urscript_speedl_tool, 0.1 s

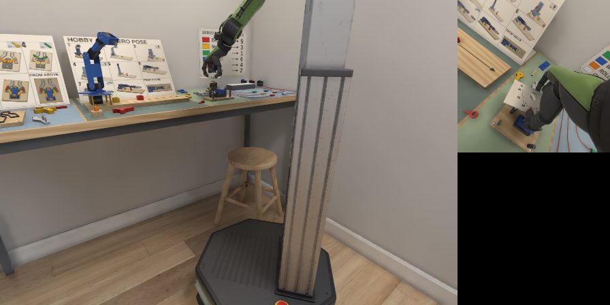R -78 93 1175, -4 100 -8, -70 3 71, 32, tips 17 15 112, 16 79 111, 6 45 63, -10 43 56. Base. Camera 990, 0 37 93, 100 0 0

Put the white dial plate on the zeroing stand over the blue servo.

speedl(in_tool([-0.032, -0.115, -0.048, -0.05, 0.03, 0.62]), a=5)
rq_move(209)
set_thumb([0.000, 0.000, 0.000])
set_index([0.000, 0.000, 0.000])
set_middle([0.000, 0.000, 0.000])
set_ring([0.000, 0.000, 0.000])
set_base([0.000, 0.000, 0.00])
